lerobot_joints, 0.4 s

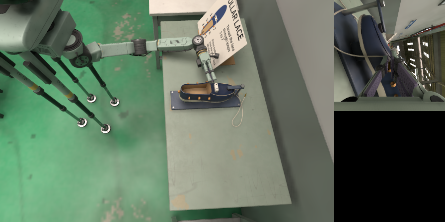R joints -45 64 50 56 50 70 -1, 939 48 122, 43 -90 0, -20 -10 98, 5. Torso joints 608. Base. Camera 809 -526 1024, -7 35 -93, 98 21 0
{"j1.pos": -45.2, "j2.pos": 63.8, "j3.pos": 50.4, "j4.pos": 55.8, "j5.pos": 50.0, "j6.pos": 69.5, "j7.pos": -1.3, "grip.pos": 4, "t1.pos": 607.9, "forward.pos": 0.0, "left.pos": 0.0, "turn_left.pos": 0.0}

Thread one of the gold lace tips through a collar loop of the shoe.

{"j1.pos": -45.0, "j2.pos": 64.0, "j3.pos": 50.4, "j4.pos": 55.9, "j5.pos": 50.0, "j6.pos": 69.3, "j7.pos": -1.6, "grip.pos": 17, "t1.pos": 607.9, "forward.pos": 0.0, "left.pos": 0.0, "turn_left.pos": 0.0}
